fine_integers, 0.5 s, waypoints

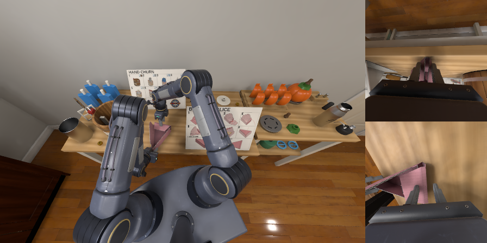R 528 -44 72, -16 11 -98, 83 -53 -19, 36. L 374 56 27, 60 -37 -71, 53 85 0, 27. Base. Camera 40 -24 781, 52 -18 -83, -33 -94 0
52786,-4406,7249,-26045,-14209,1299,3639,37416,5595,2652,6496,22870,-2685,2684,0,0,0

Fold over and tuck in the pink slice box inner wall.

50805,-2965,6710,-24818,-13529,2322,3579,37478,5613,2587,6481,22877,-2665,2241,1,-2,3
